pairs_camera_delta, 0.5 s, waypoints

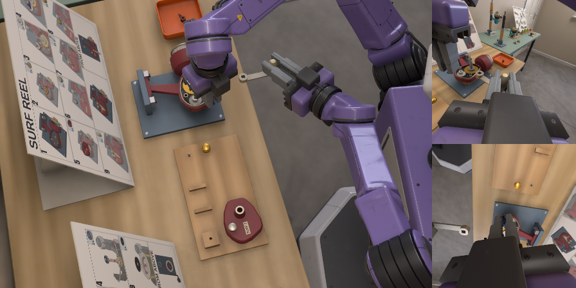R -9 -94 1367, 2 43 90, -82 52 -23, 10. L 113 -159 1365, -69 -56 47, 71 -64 28, 16. Base. Camera 1321, -3 -42 -91

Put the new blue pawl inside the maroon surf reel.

R: position x=-11 y=-34 z=+44 rotation rx=+0.5 ry=+0.0 rz=+0.0 grip=-10 | L: position x=+0 y=+0 z=+0 grip=-16 | base forward=+0 left=+0 turn_left=+0.0
